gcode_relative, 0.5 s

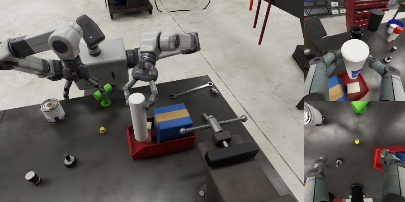R 551 -33 1151, 0 0 -100, 0 100 0, 126, tips 0 -75 146, 12 74 147, -12 74 147. L 714 165 1206, 75 -40 -53, -47 -88 0, 46, tips 0 33 145, 12 -31 146, -12 -31 146. Camera 1171 127 1674, -69 13 -71, 22 97 -3

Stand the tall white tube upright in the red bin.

T1 G91 G1 X0.3 Y-0.1 Z-0.1
T2 G91 G1 X-4.3 Y-2.5 Z-0.6 A0.1 B0.1 C-1.3 S31.9
